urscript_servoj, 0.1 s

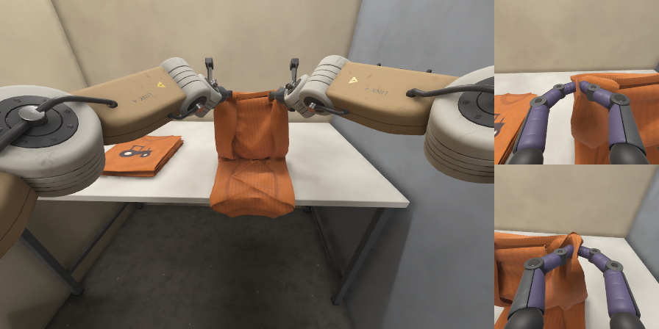R joints 122 -3 -124 43 -32 -19 -128, 778 -122 1091, 99 1 -17, 1 -100 0, 0, tips 0 -10 144, 0 6 143. L joints 118 -9 -121 31 -33 -18 -133, 782 100 1094, 99 1 -16, 1 -100 -1, 0, tips 0 11 143, 0 -5 142. Torso joints 328. Base. Head 0 31. Camera 136 0 1218, 85 0 -53, 0 -100 0
servoj([2.1210, -0.0513, -2.1710, 0.7533, -0.5588, -0.3383, -2.2254]) # right
rq_move(255) # right
set_thumb([0.000, -0.010, 0.144]) # right
set_index([0.000, 0.006, 0.143]) # right
servoj([2.0536, -0.1653, -2.1102, 0.5384, -0.5824, -0.3171, -2.3147]) # left
rq_move(255) # left
set_thumb([0.000, 0.011, 0.143]) # left
set_index([0.000, -0.005, 0.142]) # left
set_torso([0.328])
set_base([0.000, 0.000, 0.0000])
set_head([0.0001, 0.5494])

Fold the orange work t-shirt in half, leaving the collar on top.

servoj([2.1166, -0.0550, -2.1723, 0.7425, -0.5570, -0.3333, -2.2285]) # right
set_thumb([0.000, 0.018, 0.126]) # right
set_index([0.000, -0.032, 0.114]) # right
servoj([2.0487, -0.1699, -2.1113, 0.5253, -0.5805, -0.3112, -2.3189]) # left
set_thumb([0.000, -0.017, 0.126]) # left
set_index([0.000, 0.030, 0.116]) # left
set_base([0.004, 0.000, 0.0000])
set_head([-0.0004, 0.5512])
